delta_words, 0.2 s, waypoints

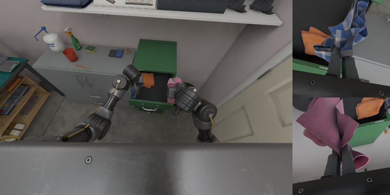R 157 504 346, 3 70 72, -100 -3 7, 5. L -75 638 476, 0 93 37, -100 0 0, 5. Base. Head 0 60. Camera 1621, 0 87 50, 100 0 0

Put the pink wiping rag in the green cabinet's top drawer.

R left 1 tipaway 0 close 5 L left 2 down 9 away 3 tipnear 1 ccw 5 tipright 2 open 2 B500500500
